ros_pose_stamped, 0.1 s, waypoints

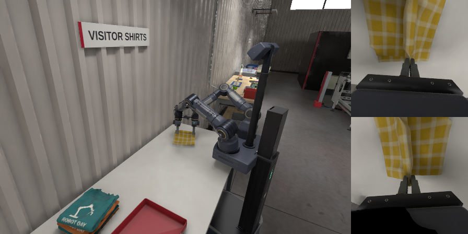R 480 8 82, -12 17 -98, 59 -78 -20, 9. L 594 104 76, -12 16 -98, -59 78 20, 3. Base. Camera -443 1265 889, 62 -68 -39, -72 -69 4
right_pose: {position: {x: 0.4804, y: 0.0075, z: 0.0817}, orientation: {x: -0.944, y: -0.313, z: 0.030, w: 0.098}}
right_gripper: {position: 0.0086}
left_pose: {position: {x: 0.5937, y: 0.1044, z: 0.0764}, orientation: {x: 0.314, y: -0.944, z: -0.098, w: 0.031}}
left_gripper: {position: 0.0029}
base: {forward: 0.0000, left: 0.0000, turn_left: 0.000}

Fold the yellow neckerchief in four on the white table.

right_pose: {position: {x: 0.4805, y: 0.0070, z: 0.0820}, orientation: {x: -0.944, y: -0.313, z: 0.034, w: 0.095}}
right_gripper: {position: 0.0062}
left_pose: {position: {x: 0.5936, y: 0.1042, z: 0.0762}, orientation: {x: 0.314, y: -0.944, z: -0.095, w: 0.033}}
left_gripper: {position: 0.0025}
